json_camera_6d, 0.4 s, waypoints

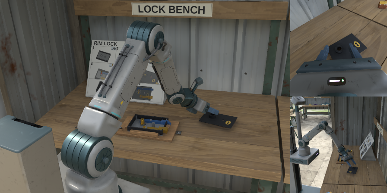R 281 53 1431, 74 29 61, 51 36 -78, 66. Base. Camera 754, -5 -90 -44
{"arm": {"position": [0.281, 0.053, 1.431], "rotation": [0.445, -0.888, -0.114, 0.510, 0.356, -0.783], "gripper": 0.066}, "base": [0.000, 0.000, 0.000]}

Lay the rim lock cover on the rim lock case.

{"arm": {"position": [0.296, 0.075, 1.451], "rotation": [0.445, -0.888, -0.114, 0.510, 0.356, -0.783], "gripper": 0.066}, "base": [0.000, 0.000, 0.000]}
